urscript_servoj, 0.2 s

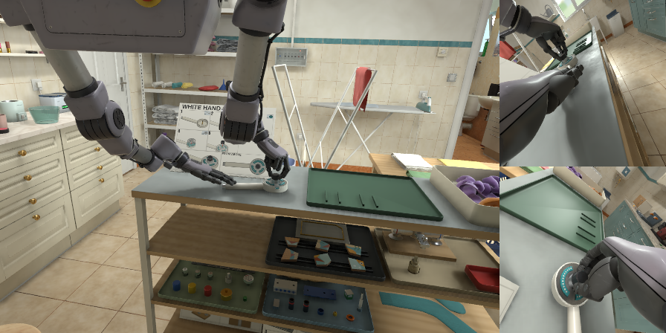R joints 22 -8 58 -40 -97 119, 480 -306 61, 2 0 -100, -40 -92 0, 22, tips 14 28 124, 22 64 125, 5 66 125, -12 43 56, -28 40 51. L joints 19 -9 39 -133 63 77, 438 -58 -8, -5 -22 -97, -12 97 -21, 29, tips 55 -104 74, 30 -143 97, 5 -153 102, -20 -144 98, -44 -120 88. Torso joints 647. Base. Camera -590 -206 459, 94 0 -33, 1 -100 3
servoj([0.3843, -0.1341, 1.0113, -0.6964, -1.6977, 2.0685]) # right
rq_move(197) # right
set_thumb([0.014, 0.028, 0.124]) # right
set_index([0.022, 0.064, 0.125]) # right
set_middle([0.005, 0.066, 0.125]) # right
set_ring([-0.012, 0.043, 0.056]) # right
set_little([-0.028, 0.040, 0.051]) # right
servoj([0.3389, -0.1616, 0.6778, -2.3265, 1.0927, 1.3436]) # left
rq_move(177) # left
set_thumb([0.055, -0.104, 0.074]) # left
set_index([0.030, -0.143, 0.097]) # left
set_middle([0.005, -0.153, 0.102]) # left
set_ring([-0.020, -0.144, 0.098]) # left
set_little([-0.044, -0.120, 0.088]) # left
set_torso([0.647])
set_base([0.000, 0.000, 0.0000])

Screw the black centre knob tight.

servoj([0.5576, -0.0891, 0.7754, -0.4497, -1.8656, 2.5110]) # right
rq_move(238) # right
set_thumb([0.018, 0.053, 0.115]) # right
set_index([0.021, 0.051, 0.121]) # right
set_middle([0.005, 0.054, 0.121]) # right
set_ring([-0.012, 0.042, 0.056]) # right
set_little([-0.027, 0.040, 0.051]) # right
servoj([0.3407, -0.1640, 0.6758, -2.3691, 1.0884, 1.3705]) # left
rq_move(217) # left
set_thumb([0.056, -0.104, 0.074]) # left
set_middle([0.004, -0.140, 0.115]) # left
set_little([-0.044, -0.122, 0.085]) # left
set_base([0.000, 0.000, 0.0001])
